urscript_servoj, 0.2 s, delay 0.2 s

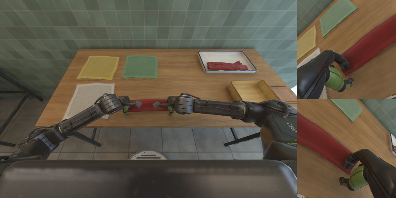R joints 54 43 -86 126 27 -86 84, 375 -123 20, -12 -1 -99, 99 -1 -12, 30, tips 15 24 125, 23 69 125, 6 70 126, -10 40 66, -21 39 60. L joints 27 37 -54 126 19 -92 62, 376 122 21, -13 -3 -99, -99 1 13, 30, tips 15 -24 124, 23 -70 126, 7 -70 125, -10 -40 66, -21 -40 59. Torso joints 450. Base. Head 0 57. Camera 92 0 585, 54 0 -84, 0 -100 0
servoj([0.9448, 0.7552, -1.5028, 2.2048, 0.4665, -1.5033, 1.4739]) # right
rq_move(175) # right
set_thumb([0.015, 0.024, 0.125]) # right
set_index([0.023, 0.069, 0.125]) # right
set_middle([0.006, 0.070, 0.126]) # right
set_ring([-0.010, 0.040, 0.066]) # right
set_little([-0.021, 0.039, 0.060]) # right
servoj([0.4638, 0.6466, -0.9382, 2.2027, 0.3346, -1.6012, 1.0799]) # left
rq_move(175) # left
set_thumb([0.015, -0.024, 0.124]) # left
set_index([0.023, -0.070, 0.126]) # left
set_middle([0.007, -0.070, 0.125]) # left
set_ring([-0.010, -0.040, 0.066]) # left
set_little([-0.021, -0.040, 0.059]) # left
set_torso([0.450])
set_base([0.000, 0.000, 0.0000])
set_head([-0.0016, 0.9987])

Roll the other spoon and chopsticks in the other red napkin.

servoj([0.9434, 0.7568, -1.5011, 2.2113, 0.4740, -1.5088, 1.4744]) # right
set_middle([0.006, 0.069, 0.126]) # right
set_ring([-0.010, 0.040, 0.065]) # right
set_little([-0.021, 0.039, 0.059]) # right
servoj([0.4601, 0.6474, -0.9380, 2.2105, 0.3388, -1.6100, 1.0822]) # left
rq_move(174) # left
set_middle([0.006, -0.070, 0.125]) # left
set_ring([-0.010, -0.040, 0.065]) # left
set_little([-0.022, -0.040, 0.059]) # left
